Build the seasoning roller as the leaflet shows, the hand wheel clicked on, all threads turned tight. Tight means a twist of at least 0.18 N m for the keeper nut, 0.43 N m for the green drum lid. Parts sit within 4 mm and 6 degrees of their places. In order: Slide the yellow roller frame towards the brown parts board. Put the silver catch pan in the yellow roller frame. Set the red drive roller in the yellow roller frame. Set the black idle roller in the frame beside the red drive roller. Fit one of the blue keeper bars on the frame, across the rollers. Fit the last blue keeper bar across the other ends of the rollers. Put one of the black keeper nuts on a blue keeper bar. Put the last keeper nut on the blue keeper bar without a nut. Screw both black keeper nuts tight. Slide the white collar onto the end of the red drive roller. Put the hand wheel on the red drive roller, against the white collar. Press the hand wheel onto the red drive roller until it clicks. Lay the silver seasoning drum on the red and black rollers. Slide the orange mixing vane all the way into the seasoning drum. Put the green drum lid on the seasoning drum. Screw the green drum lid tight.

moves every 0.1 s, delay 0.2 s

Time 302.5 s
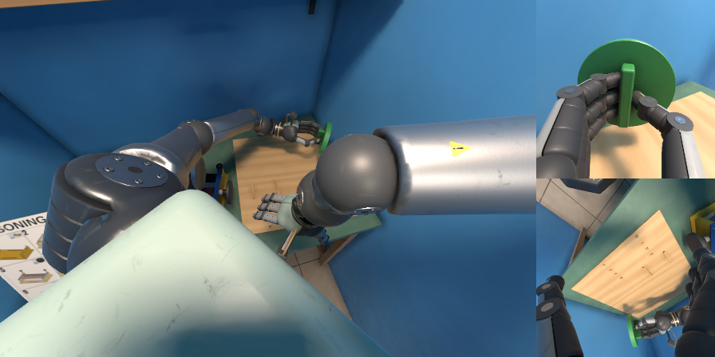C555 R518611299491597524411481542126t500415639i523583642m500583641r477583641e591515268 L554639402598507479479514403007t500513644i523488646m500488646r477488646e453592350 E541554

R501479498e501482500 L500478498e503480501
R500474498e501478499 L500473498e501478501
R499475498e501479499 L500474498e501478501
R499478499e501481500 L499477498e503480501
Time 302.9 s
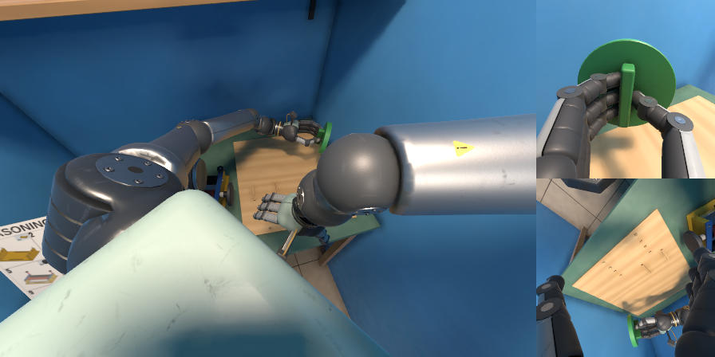C555 R518610299491597524411481542126t500415639i523583642m500583641r477583641e591514267 L554638402598507479479514403007t500513644i523488646m500488646r477488646e452591350 E541554

R500480499e501482500 L499479498e504481500
R500480499e501481500 L500480498e504481500
R500480498e501481500 L500479497e503480501
R500480498e501481501 L500479497e504479501
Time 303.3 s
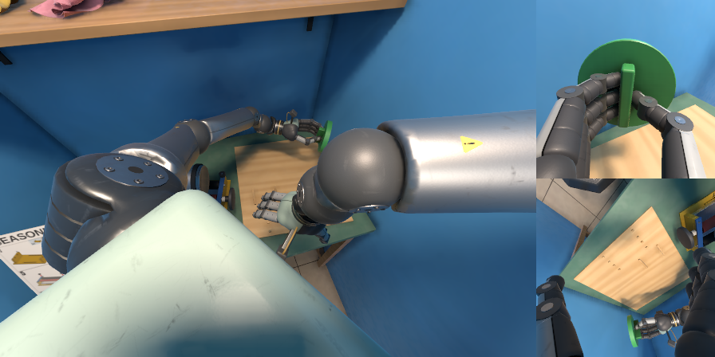C555 R518609299491597524411481542126t500415639i523583642m500583641r477583641e591514267 L554637402598507479479514403007t500513644i523488646m500488646r477488646e451591350 E541554

R500480498e501481501 L500479498e505479501
R500480498e501481500 L500478498e505479501
R500480498e501481500 L500478498e504480501
R500481498e500483501 L500481498e505480501
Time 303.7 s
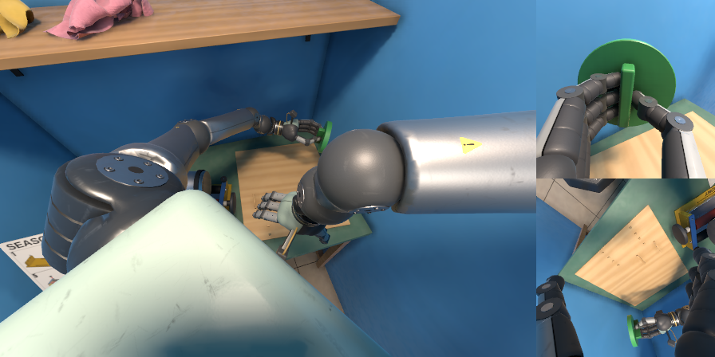C555 R518609299491597524411481542126t500415639i523583642m500583641r477583641e591514267 L554637402598507479479514403007t500513644i523488646m500488646r477488646e451591350 E541554

R500486498e500486503 L500486498e508482500
Re500493502 L500492497e508490500
Le506497500
hold
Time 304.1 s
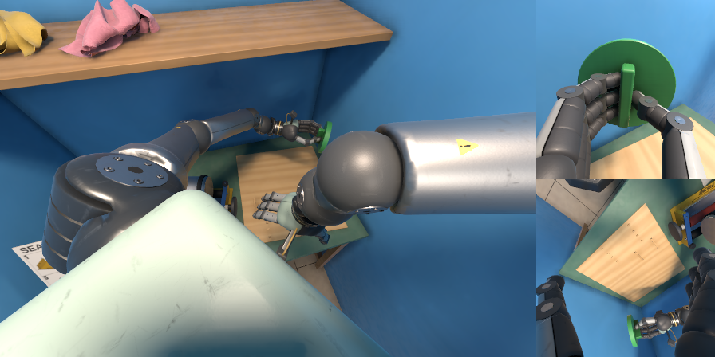C555 R518610299491597524411481542126t500415639i523583642m500583641r477583641e591515268 L554638402598507479479514403007t500513644i523488646m500488646r477488646e452591350 E541554

hold
hold
hold
B496505501
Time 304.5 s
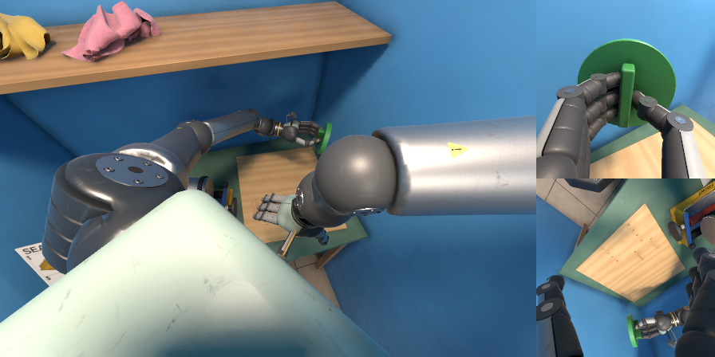C555 R518611299491597524411481542126t500415639i523583642m500583641r477583641e591515268 L554639402598507479479514403007t500513644i523488646m500488646r477488646e452592350 E541554

B490515504
B482527507
B475537510
B470544512
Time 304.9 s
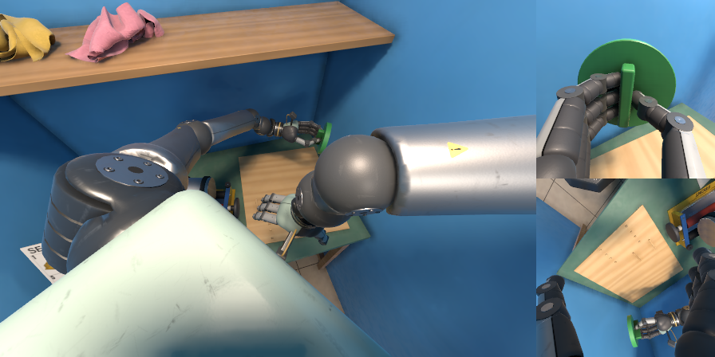C554 R516611299490596525411481542126t500415639i523583642m500583641r477583641e590515268 L552639402598507479478514403007t500513644i523488646m500488646r477488646e451592350 E541554

B467548513
B465549513
B466548513
B469545512
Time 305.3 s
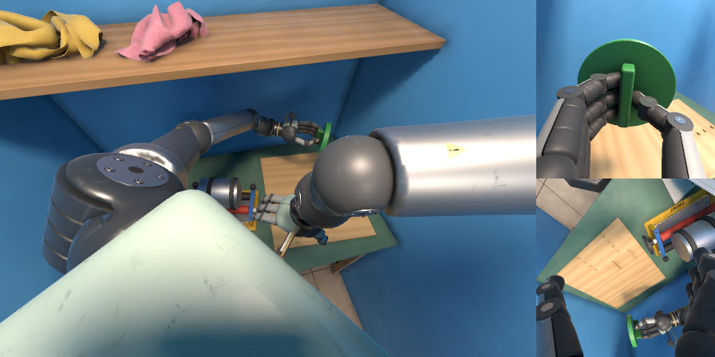C555 R517611298491597524411482541126t500415639i523583642m500583641r477583641e595515267 L553639402598507479479514403007t500513644i523488646m500488646r477488646e456592349 E541554

B474538511
Lt500464476i500524487m500523488r500524488 B481529508
B488518505
hold
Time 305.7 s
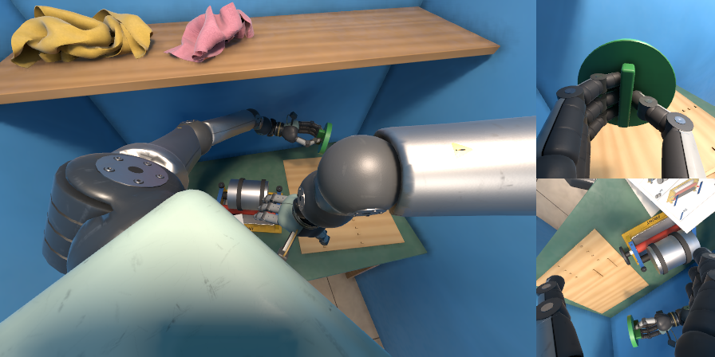C555 R519611298491597524411482542126t500415639i523583642m500583641r477583641e595515267 L554639402598507479479514403007t500513644i523488646m500488646r477488646e456592350 E541554

hold
hold
hold
hold
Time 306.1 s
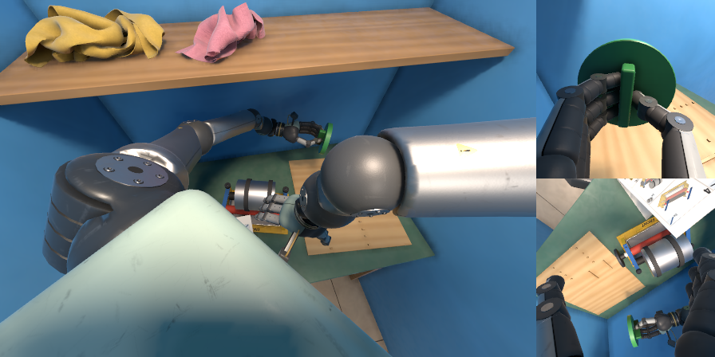C555 R519611298491597524411481542126t500415639i523583642m500583641r477583641e593515267 L555639402598507479479514403007t500513644i523488646m500488646r477488646e453592350 E541554

hold
hold
hold
hold
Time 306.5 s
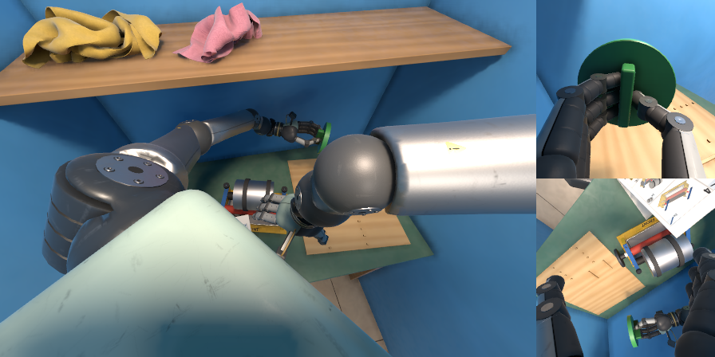C555 R517611299491597524411481542126t500415639i523583642m500583641r477583641e590515268 L553639402598507479479514403007t500513644i523488646m500488646r477488646e452592350 E541554

hold
Rt500498499i500502499m500502499r500502499 L487506499499500500500
Rt500497498i500503498m500503498r500503498 L470514501496499500500
Rm500503498 L454517501486497502500
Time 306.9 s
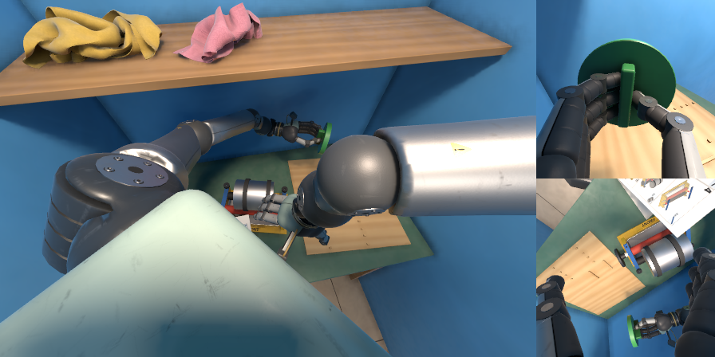C555 R518611299491597524411481542126t500415639i523583642m500583641r477583641e591515268 L553639402598507479478514403007t500513644i523488646m500488646r477488646e452592350 E541554

L444514498475496504500
Ri500501499 L438509495470495504500
L438504492469495503500
L440499490470495503500
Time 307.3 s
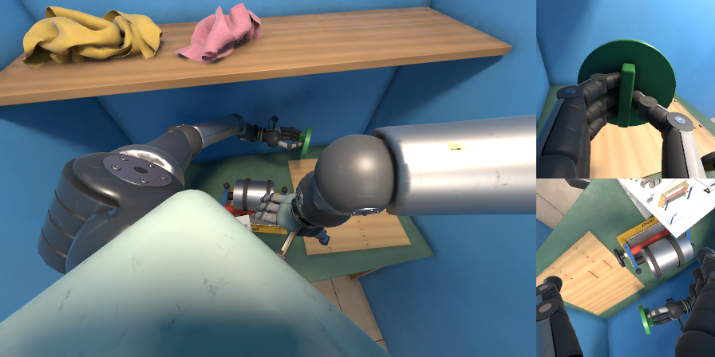C555 R518611299491597524411481542126t500413638i523585640m500586640r477586639e591515268 L532646402598506483483487402007t500513644i523488646m500488646r477488646e446593347 E541554

R500499499501501501500 L440495488471496503500
R498500504503508503500 L439492486472496502500
R495502510506515507500 L439490485474497501500
R491509517510520512500 L440489484476497501500
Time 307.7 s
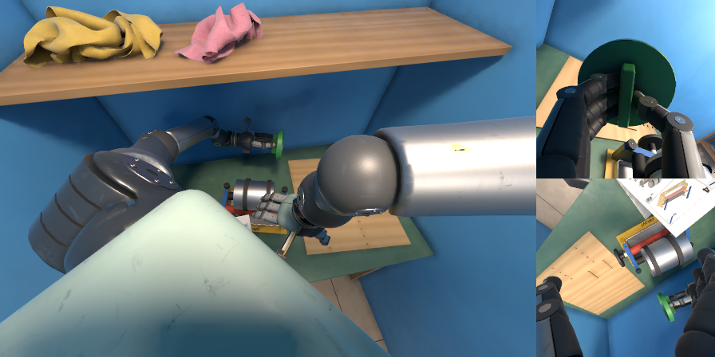C555 R518611299490596526412480543126t500412638i523586639m500586639r477586639e592515268 L505646399599503489492444417007t500513644i523488646m500488646r477488646e430594342 E541554

R489516524513524515500 L441489482478497501500
R486524530513527519500 L442491478480498500500
R484529535511528520500e497543514 L444494474482499499500
R483534539504529519500e488543516 L450503466485499500500
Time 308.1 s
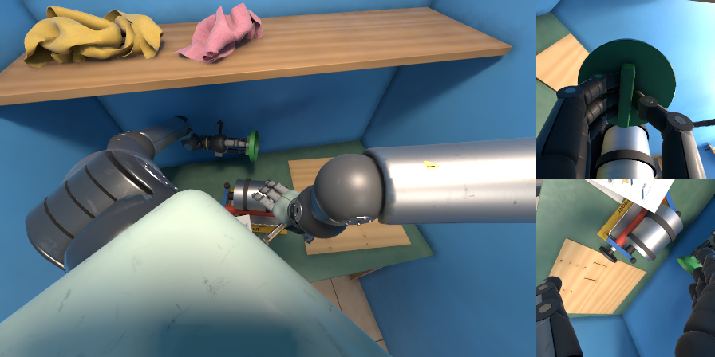C555 R513616309484589543436457564126t500412638i523586639m500586639r477586639e593522270 L479642393600501494497419442007t500513644i523488646m500488646r477488646e417590336 E541554

R482537541496529517500e482548517 L458513458489499500500
R482538540493526514500e484565512 L474524453494500499500e484506479
R483539538493524513500e484580505 L487534450497501499500e485514474
R488534528496518510500e487571497 L500538452e492520475
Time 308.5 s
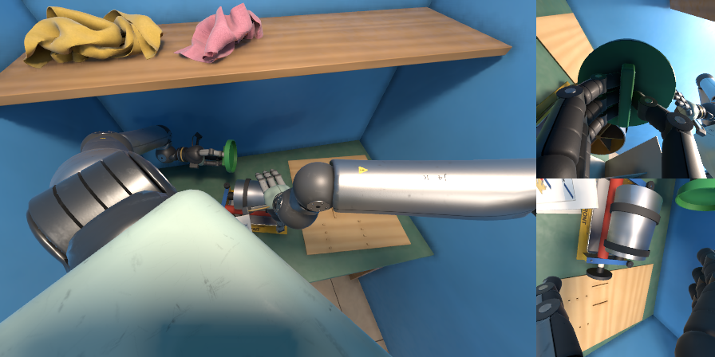C555 R507629324482583552475445579126t500412638i523586639m500586639r477586639e589541277 L460644380600500496498409458007t500513644i523488646m500488646r477488646e408585331 E541554

R493527518499511507500e490555493 L507539454t500465477
R498514508500505503500e495530495 L509532464
L508525473
L505512486
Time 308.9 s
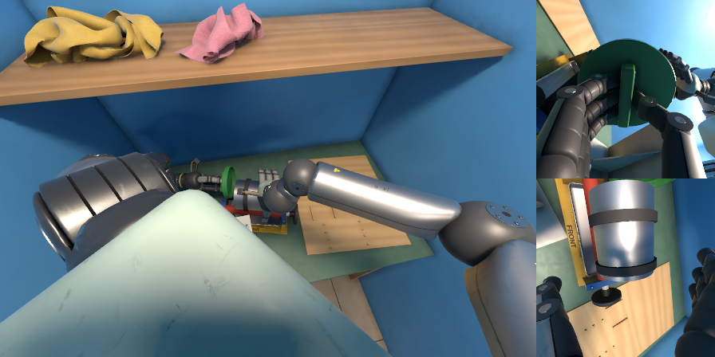C555 R502645338483585551507450586126t500412638i523586639m500586639r477586639e584570276 L459663358600499495497408461007t500513644i523488646m500488646r477488646e404593320 E541554

R499499499 L502504494
hold
hold
hold
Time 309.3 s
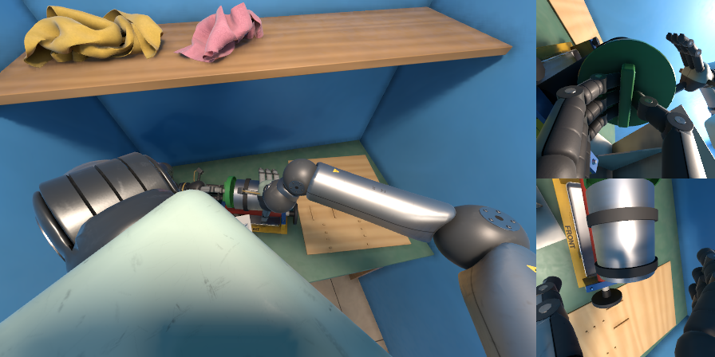C555 R502645339484585551508450586126t500412638i523586639m500586639r477586639e583573276 L460668354600499495497408461007t500513644i523488646m500488646r477488646e405598318 E541554

hold
hold
R499499499 L501498498
hold
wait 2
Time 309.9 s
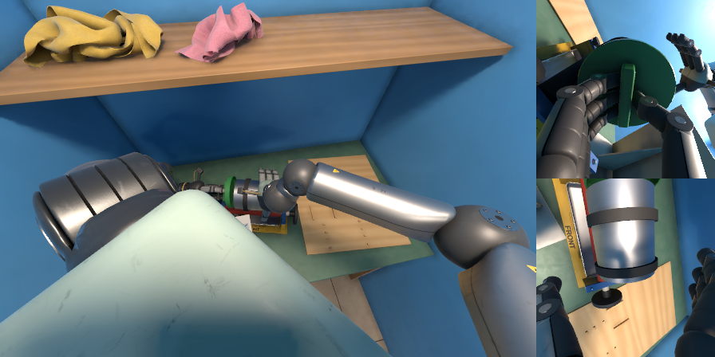C555 R501645339484585551508450586126t500412638i523586639m500586639r477586639e583573276 L460668354600499495497408461007t500513644i523488646m500488646r477488646e405597318 E541554

R497508504
R494519510500499501500
R492526514
R492529516e484512501
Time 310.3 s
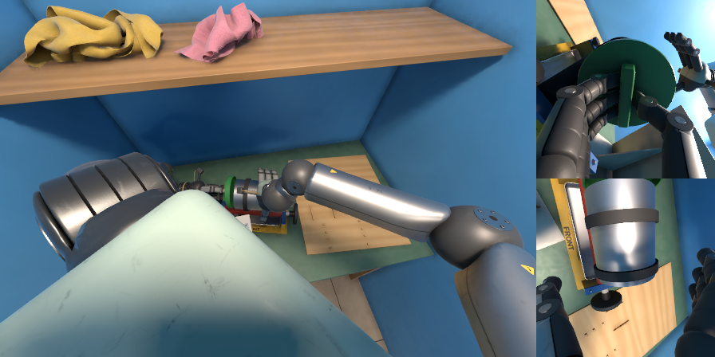C555 R500648340483585551508450586126t500412638i523586639m500586639r477586639e582573277 L460668354600499495497408461007t500513644i523488646m500488646r477488646e405598318 E541554

R493528516e482509502
R494524514e484514499
R496522512e487521495
R497518510501500501500e488520495
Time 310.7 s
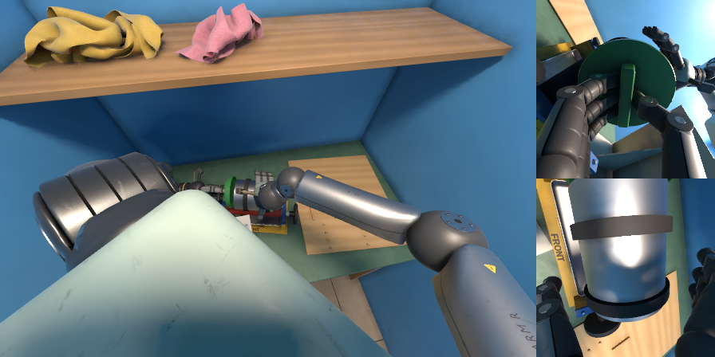C555 R497661348483585550507450586126t500412638i523586639m500586639r477586639e576579277 L460668354600499495497408461007t500513644i523488646m500488646r477488646e405598318 E541554

R498510505e492512497
R499502500501500500500
hold
hold
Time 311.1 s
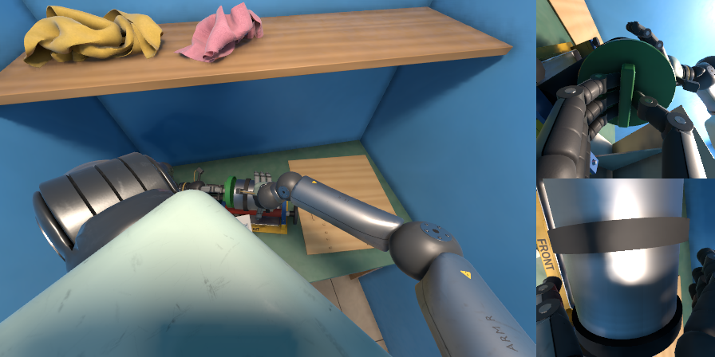C555 R496667352482584551507450586126t500412638i523586639m500586639r477586639e571586275 L460668354600499495497408461007t500513644i523488646m500488646r477488646e405598317 E541554

Rt500505503i500497502m500496502r500497502
Rt500506504i500495503m500495503r500495503
Rt500506504i500495503m500495503r500495503
Rt500505503i500496503m500496503r500496503
R500499499t500506503i500496502m500496502r500496502
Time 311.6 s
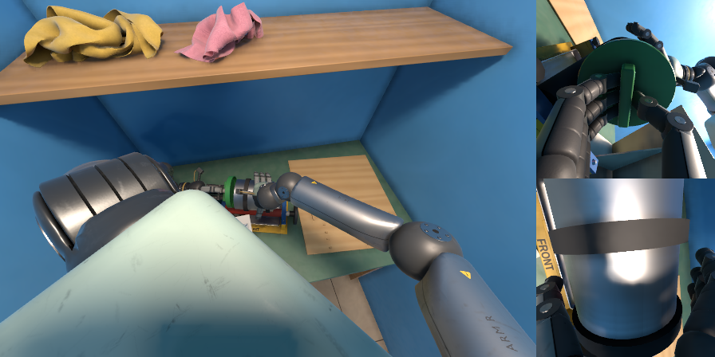C555 R496667352482584551507449586126t500415639i523584641m500583641r477584640e571586275 L460668354600499495497408461007t500513644i523488646m500488646r477488646e405598318 E541554

Rt500505503i500496503m500496503r500496503
Ri500495503m500496503r500495503
Rm500496502
Rt500504501i500494502m500493502r500494502
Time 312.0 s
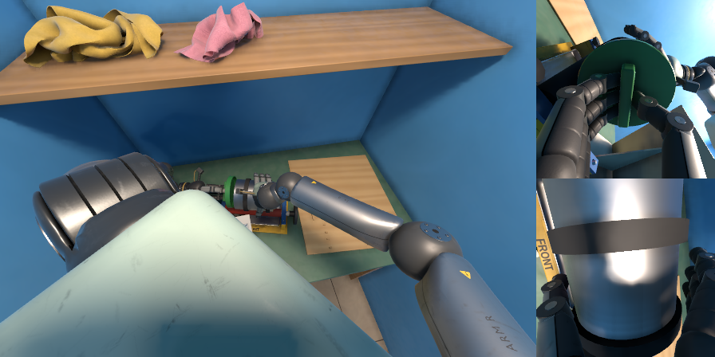C555 R496667352482584551507449586126t500421643i523579644m500579644r477579643e571586275 L460668354600499495497408461007t500513644i523488646m500488646r477488646e405598318 E541554

Rt500504501i500494501m500493501r500495501
Rm500496501r500496501
Ri500495500m500495500r500496500
Rt500501500i500495500m500495500r500494500
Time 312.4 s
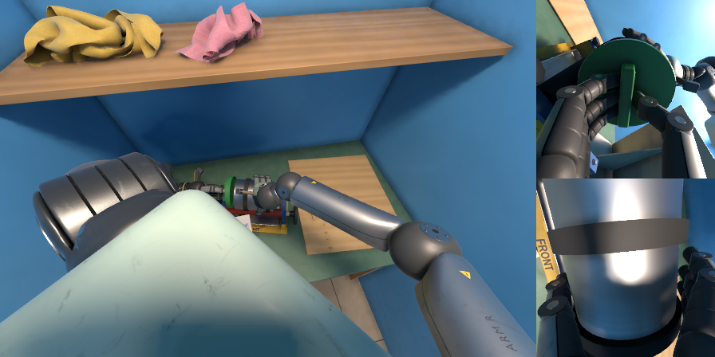C555 R496667352482584551507449586126t500424645i523574646m500573646r477574646e571586275 L460668354600499495497408461007t500513644i523488646m500488646r477488646e405598318 E541554

Rt500503500i500495500r500497500
Rt500505500i500495500m500496500r500501500
Ri500495500m500496500
Rt500501500i500495500m500496500
